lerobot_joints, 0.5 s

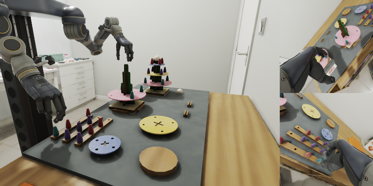R joints 83 79 -114 134 31 -63 68, 368 -243 89, 0 0 -100, 100 -4 0, 24, tips 15 27 125, 24 66 125, 7 66 125, -9 40 66, -21 39 59. L joints 102 70 -65 130 87 -85 3, 333 307 220, 0 0 -100, -94 33 0, 81, tips 15 1 124, 23 -95 125, 6 -95 125, -10 -41 66, -22 -39 59. Torso joints 561. Base. Camera 822 -595 326, -38 88 -30, 92 39 0
{"right_j1.pos": 83.4, "right_j2.pos": 79.4, "right_j3.pos": -113.6, "right_j4.pos": 133.9, "right_j5.pos": 31.2, "right_j6.pos": -63.3, "right_j7.pos": 68.2, "right_grip.pos": 25, "right_thumb_x.pos": 15.0, "right_thumb_y.pos": 27.3, "right_thumb_z.pos": 124.8, "right_index_x.pos": 23.8, "right_index_y.pos": 65.8, "right_index_z.pos": 125.1, "right_middle_x.pos": 6.6, "right_middle_y.pos": 66.1, "right_middle_z.pos": 124.9, "right_ring_x.pos": -9.5, "right_ring_y.pos": 40.0, "right_ring_z.pos": 65.6, "right_little_x.pos": -20.9, "right_little_y.pos": 39.5, "right_little_z.pos": 59.1, "left_j1.pos": 102.2, "left_j2.pos": 69.9, "left_j3.pos": -65.3, "left_j4.pos": 130.1, "left_j5.pos": 87.0, "left_j6.pos": -84.6, "left_j7.pos": 3.1, "left_grip.pos": 84, "left_thumb_x.pos": 14.8, "left_thumb_y.pos": 1.1, "left_thumb_z.pos": 124.1, "left_index_x.pos": 23.4, "left_index_y.pos": -94.8, "left_index_z.pos": 125.4, "left_middle_x.pos": 6.2, "left_middle_y.pos": -95.1, "left_middle_z.pos": 125.4, "left_ring_x.pos": -9.6, "left_ring_y.pos": -40.6, "left_ring_z.pos": 65.9, "left_little_x.pos": -21.6, "left_little_y.pos": -39.4, "left_little_z.pos": 59.0, "t1.pos": 561.4, "forward.pos": 0.0, "left.pos": 0.0, "turn_left.pos": 0.0}

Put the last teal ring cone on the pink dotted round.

{"right_j1.pos": 84.4, "right_j2.pos": 77.6, "right_j3.pos": -116.2, "right_j4.pos": 133.0, "right_j5.pos": 27.9, "right_j6.pos": -62.5, "right_j7.pos": 68.6, "right_grip.pos": 25, "right_thumb_x.pos": 15.2, "right_thumb_y.pos": 27.3, "right_thumb_z.pos": 124.8, "right_index_x.pos": 23.8, "right_index_y.pos": 65.8, "right_index_z.pos": 125.1, "right_middle_x.pos": 6.6, "right_middle_y.pos": 66.1, "right_middle_z.pos": 124.9, "right_ring_x.pos": -9.5, "right_ring_y.pos": 39.9, "right_ring_z.pos": 65.1, "right_little_x.pos": -21.5, "right_little_y.pos": 39.5, "right_little_z.pos": 58.5, "left_j1.pos": 102.2, "left_j2.pos": 69.9, "left_j3.pos": -65.3, "left_j4.pos": 130.1, "left_j5.pos": 87.0, "left_j6.pos": -84.6, "left_j7.pos": 3.2, "left_grip.pos": 84, "left_thumb_x.pos": 15.2, "left_thumb_y.pos": 1.7, "left_thumb_z.pos": 124.2, "left_index_x.pos": 23.3, "left_index_y.pos": -94.6, "left_index_z.pos": 126.1, "left_middle_x.pos": 5.4, "left_middle_y.pos": -95.1, "left_middle_z.pos": 125.3, "left_ring_x.pos": -9.7, "left_ring_y.pos": -40.7, "left_ring_z.pos": 66.1, "left_little_x.pos": -21.4, "left_little_y.pos": -39.5, "left_little_z.pos": 58.8, "t1.pos": 561.4, "forward.pos": 0.0, "left.pos": 0.1, "turn_left.pos": 0.0}
